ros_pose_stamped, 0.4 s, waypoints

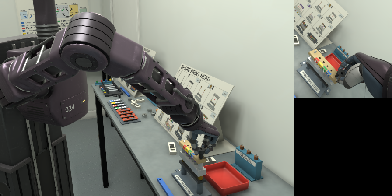R 497 66 154, -5 6 -100, 57 82 2, 14, tips 13 25 104, 20 52 105, 3 51 104, -8 36 47, -18 35 43. Base. Camera 676 -637 559, -42 85 -33, 90 43 -3
pose: {position: {x: 0.4969, y: 0.0659, z: 0.1544}, orientation: {x: -0.300, y: -0.953, z: -0.020, w: 0.030}}
gripper: {position: 0.0137}
thumb: {thumb_x: 0.0133, thumb_y: 0.0250, thumb_z: 0.1039}
index: {index_x: 0.0204, index_y: 0.0518, index_z: 0.1051}
middle: {middle_x: 0.0026, middle_y: 0.0506, middle_z: 0.1045}
ring: {ring_x: -0.0081, ring_y: 0.0360, ring_z: 0.0465}
little: {little_x: -0.0184, little_y: 0.0348, little_z: 0.0428}
base: {forward: 0.0000, left: 0.0000, turn_left: 0.000}

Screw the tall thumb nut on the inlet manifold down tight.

pose: {position: {x: 0.4968, y: 0.0669, z: 0.1548}, orientation: {x: -0.300, y: -0.953, z: -0.020, w: 0.031}}
gripper: {position: 0.0198}
thumb: {thumb_x: 0.0120, thumb_y: 0.0207, thumb_z: 0.1041}
index: {index_x: 0.0202, index_y: 0.0554, index_z: 0.1052}
middle: {middle_x: 0.0015, middle_y: 0.0550, middle_z: 0.1047}
ring: {ring_x: -0.0082, ring_y: 0.0361, ring_z: 0.0462}
little: {little_x: -0.0179, little_y: 0.0339, little_z: 0.0435}
